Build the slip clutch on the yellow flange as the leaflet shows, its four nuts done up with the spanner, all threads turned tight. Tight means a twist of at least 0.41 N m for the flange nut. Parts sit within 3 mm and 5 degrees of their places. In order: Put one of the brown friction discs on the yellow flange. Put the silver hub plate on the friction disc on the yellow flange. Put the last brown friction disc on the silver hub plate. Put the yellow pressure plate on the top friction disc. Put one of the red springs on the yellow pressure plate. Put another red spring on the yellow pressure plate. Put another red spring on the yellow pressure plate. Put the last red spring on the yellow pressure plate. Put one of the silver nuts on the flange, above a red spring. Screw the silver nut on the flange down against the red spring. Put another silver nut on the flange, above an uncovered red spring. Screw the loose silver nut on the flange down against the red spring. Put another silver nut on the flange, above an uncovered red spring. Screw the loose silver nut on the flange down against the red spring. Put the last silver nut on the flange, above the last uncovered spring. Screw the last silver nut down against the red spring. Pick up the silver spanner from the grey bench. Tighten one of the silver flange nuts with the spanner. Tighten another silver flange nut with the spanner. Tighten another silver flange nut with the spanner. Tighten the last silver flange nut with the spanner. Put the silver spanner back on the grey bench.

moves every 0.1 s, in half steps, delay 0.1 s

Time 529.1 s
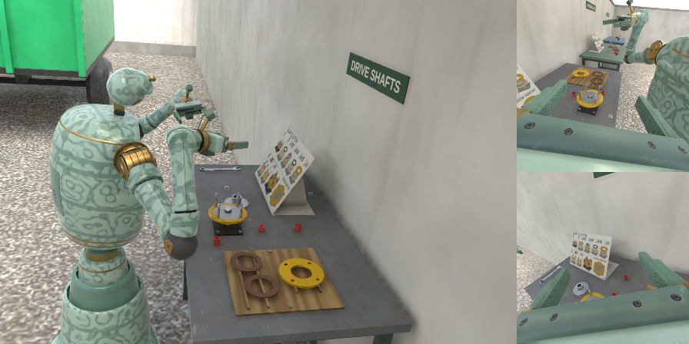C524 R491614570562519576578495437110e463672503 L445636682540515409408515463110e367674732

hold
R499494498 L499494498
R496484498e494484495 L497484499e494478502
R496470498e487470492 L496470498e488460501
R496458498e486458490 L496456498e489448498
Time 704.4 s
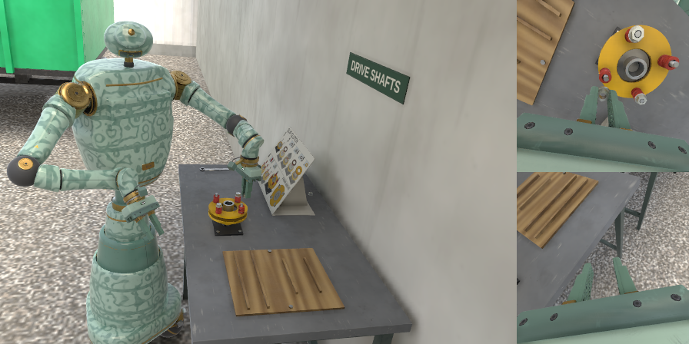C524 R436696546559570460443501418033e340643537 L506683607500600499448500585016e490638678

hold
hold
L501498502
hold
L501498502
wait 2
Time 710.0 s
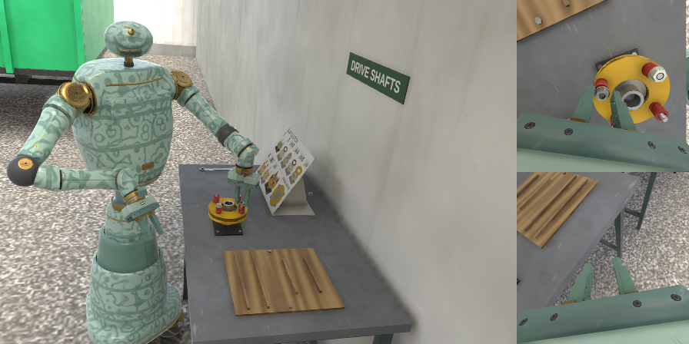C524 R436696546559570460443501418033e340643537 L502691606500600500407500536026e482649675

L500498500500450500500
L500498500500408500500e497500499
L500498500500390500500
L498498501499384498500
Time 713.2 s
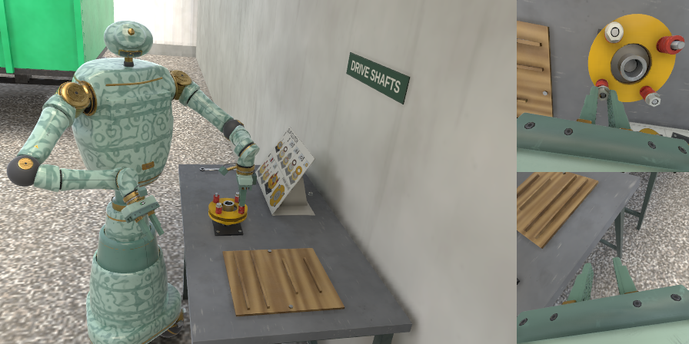C524 R436696546559570460443501418033e340643537 L502691606499600499486500599016e487643677

L500500500500612500500
L500500500500614500500
L500500500500616500500e492512498
L500500500500618500500
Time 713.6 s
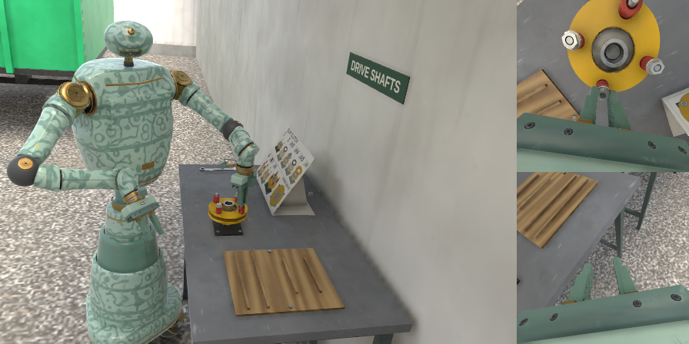C524 R436696546559570460443501418033e340643537 L502691606500600500558501581016e487644677

L500500500498616501500
L500500500498616501500
L500500500500616500500
L500500500500618500500e492510496
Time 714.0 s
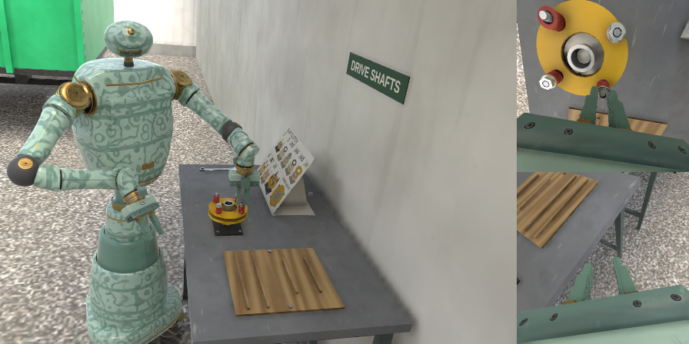C524 R436696546559570460443501418033e340643537 L503691606499600499600501507016e486645677

L499500498500616500500
L497500499500616500500
L497500499500616500500
L497500499500616500500
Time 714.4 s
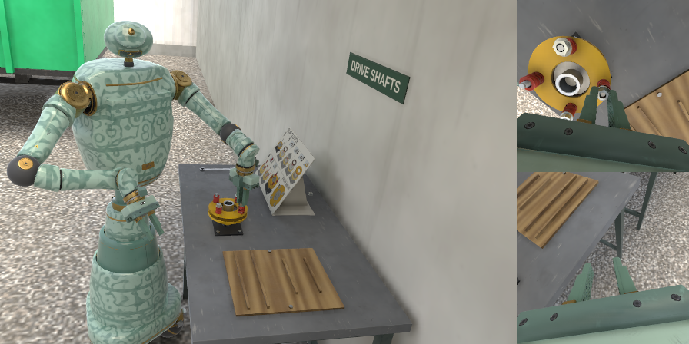C524 R436696546559570460443501418033e340643537 L503691606500600499569500428016e484647676

L497500499500616500500
L497500499501616502500e492508496
L498500501501616502500
L498500501498616501500
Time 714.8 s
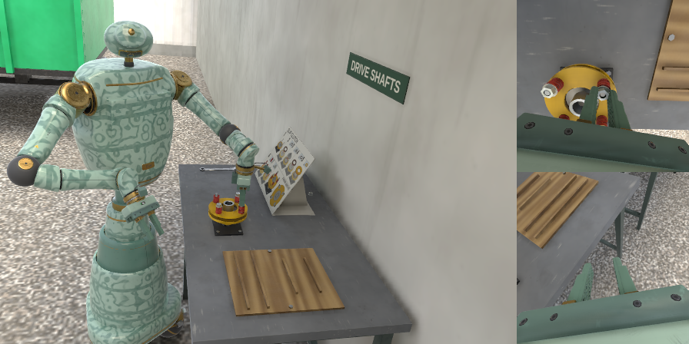C524 R437696546559570460443500418033e340643537 L503691606500600500489500401016e484648675

L498500501498618501500
L498500501500618500500
L498500501501616502500e492506496
L498500501501616502500
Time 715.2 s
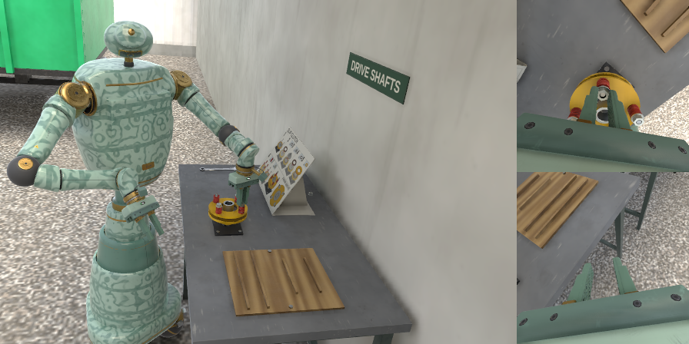C524 R436696546559570460443501418033e340643537 L503691606500600499417500445016e483649675

L498500501498616501500
L498500501498608501500
L498498501500568500500
L498498501500524500500
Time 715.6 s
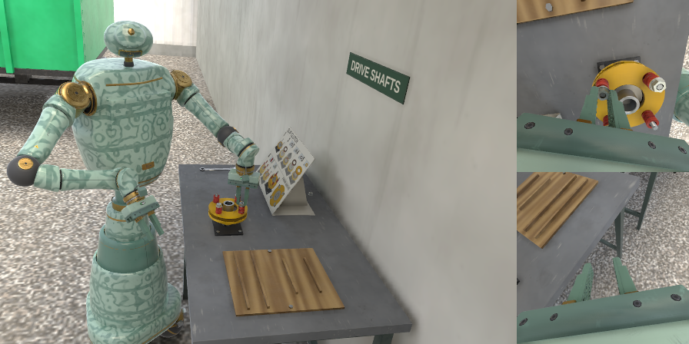C524 R436696546559570460443500418033e340643537 L503691606500600499403500526016e482650675

hold
hold
L498498501501498502509
hold
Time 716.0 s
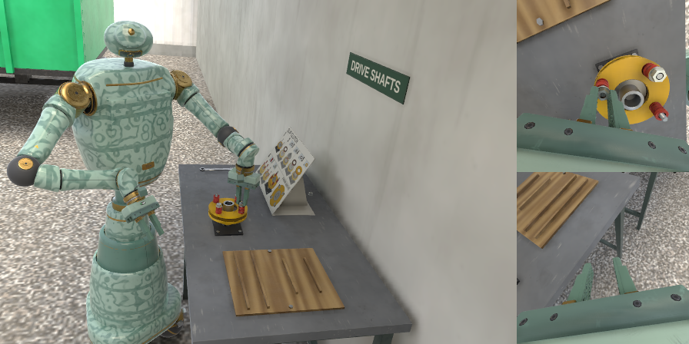C524 R436696546559570460443501418033e340643537 L503691606500600499407500536016e482650675

L500498500500500500500
L500500500
L500500500500492500500
L498500501500452500500
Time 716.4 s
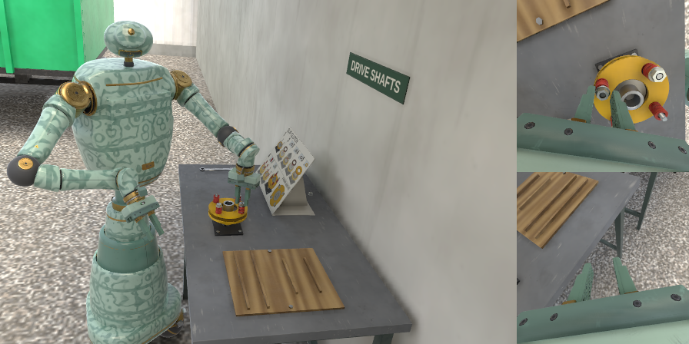C524 R436696546559570460443501418033e340643537 L503691606499600499406500535025e482649675

L498498501500408500500
L500498500500388500500e500500500
L500498500502384499500
L498500501502384499500
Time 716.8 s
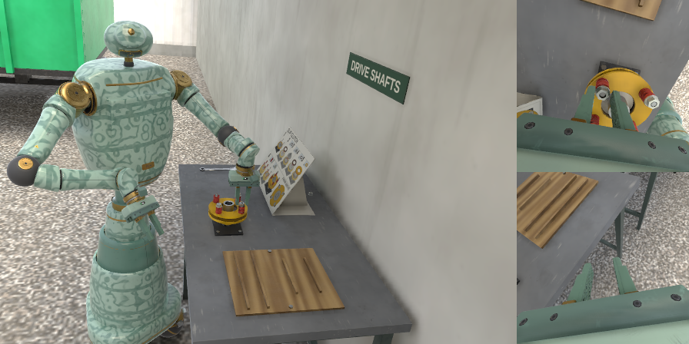C524 R436696546559570460443501418033e340643537 L503691606499600499405499470025e482649675

L500500500499382498500
L501500502499382498500
L499498503500384500500
L498498501500384500500e500500500
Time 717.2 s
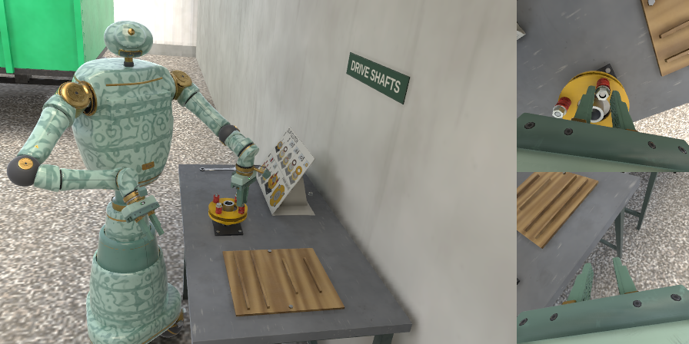C524 R436696546559570460443501418033e340643537 L503691606500600499463499407025e483648675

L500500500500384500500
L500500500500384500500
L501498502500384500500
L498498501500386500500
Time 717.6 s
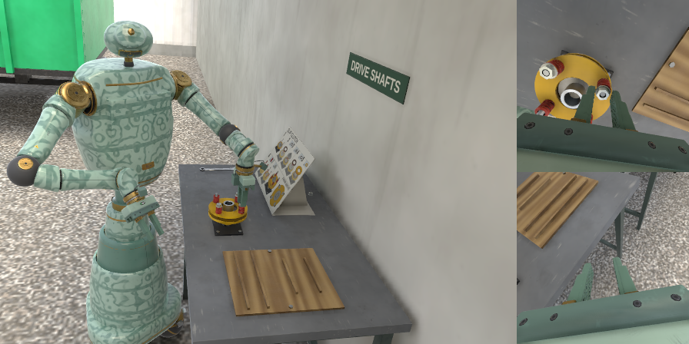C524 R436696546559570460443501418033e340643537 L503691606500600499547499412025e484648676

L498498501500384500500
L500500500500382500500
L500500500501384502500
L500500500501384502500e502498499
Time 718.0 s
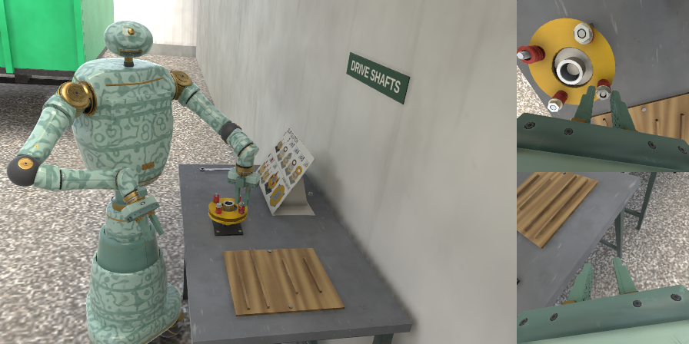C524 R436696546559570460443501418033e340643537 L503691606500600499598500479025e485646676

L500498500500384500500
L498498501500384500500
L499498503500384500500
L499500503502384499500
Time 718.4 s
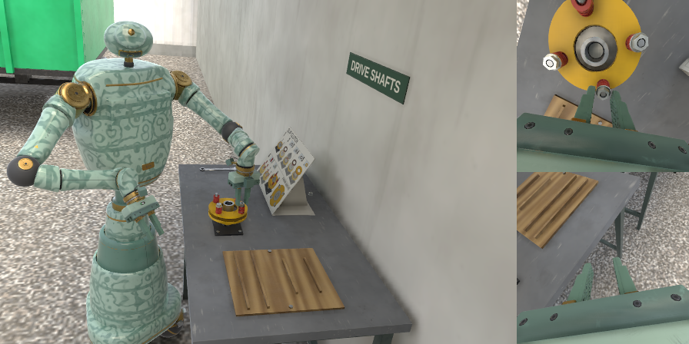C524 R436696546559570460443501418033e340643537 L503691606499600499579501562025e486645677

L500500500500384500500e502496499
L500498500500384500500
L498498501500392500500
L498498501500434500500
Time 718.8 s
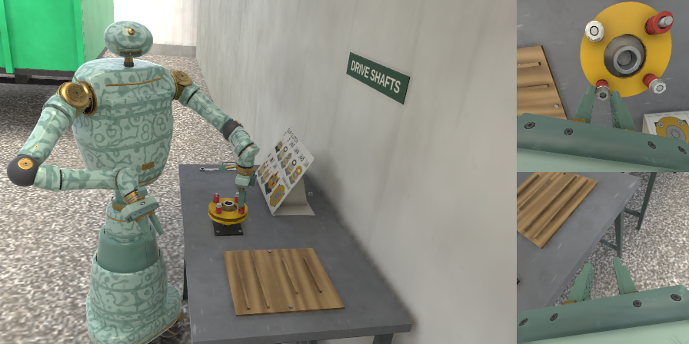C524 R436696546559570460443501418033e340643537 L503691606499600500504501600025e487644677

L500500500500476500488
L500500500
hold
hold
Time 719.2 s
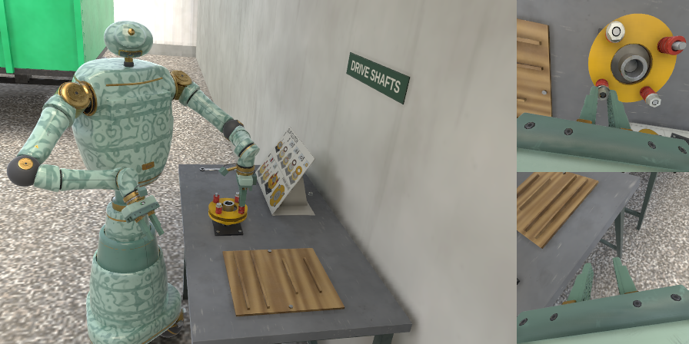C524 R436696546559570460443501418033e340643537 L503691606499600500484500599016e487643677

L498498501500510500500
L498498501500550500500
L498500501500592500500
L498500501498612501500
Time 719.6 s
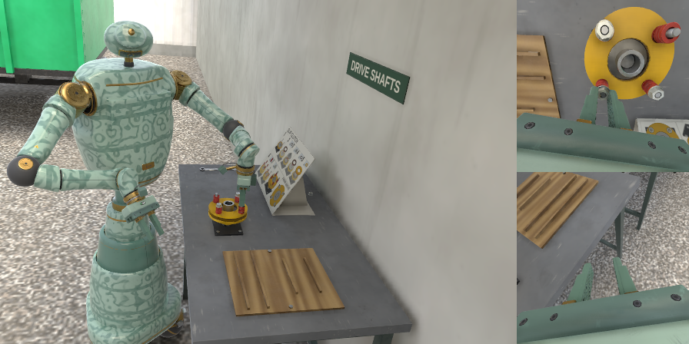C524 R437696546559570460443501418033e340643537 L503691606500600500509500600016e487643677

L498500501498616501500e492512498
L498500501500616500500
L498500501500616500500
L498500501500616500500
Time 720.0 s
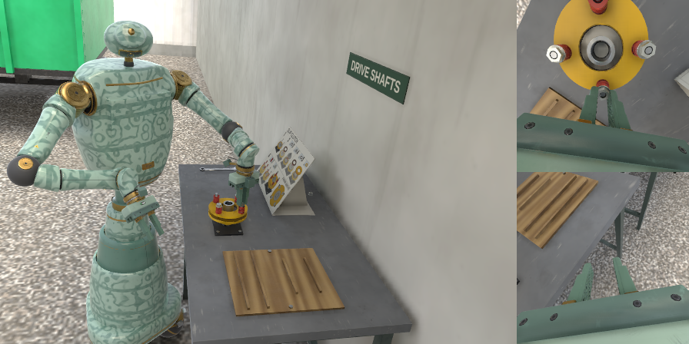C524 R436696546559570460443501418033e340643537 L503691606500600499582501558016e486645677

L498500501500618500500
L498500501500616500500e492510496
L498500501500616500500
L498500501500616500500
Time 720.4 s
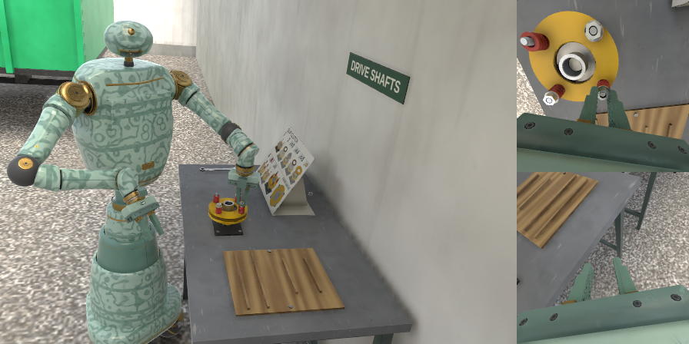C524 R436696546559570460443501418033e340643537 L503691606500600499597500474016e485646676

L498498501501616502500
L498498501501616502500
L498500501500616500500e493508497
L498500501500616500500
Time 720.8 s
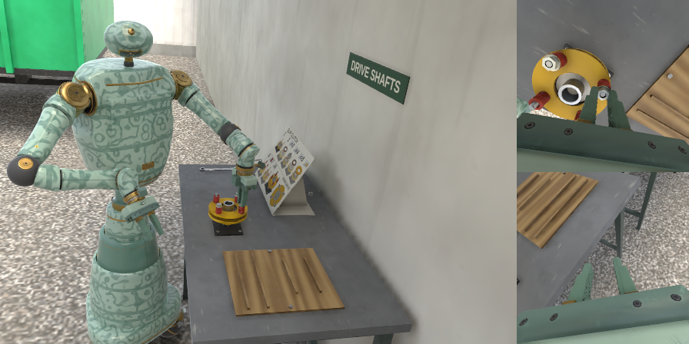C524 R436696546559570460443501418033e340643537 L503691606499600499542500409016e484647676

L498500501500616500500
L498500501498616501500
L498500501498616501500
L498500501500616500500e495508496
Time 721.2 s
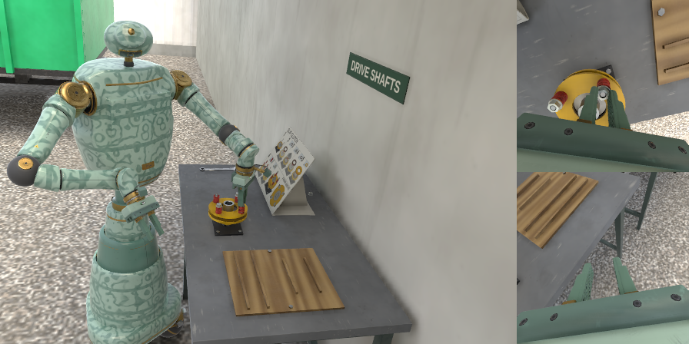C524 R436696546559570460443501418033e340643537 L503691606500600499458499409016e483648676

L498500501500616500500
L498500501500618500500
L498498501500616500500
L498498501501616502500
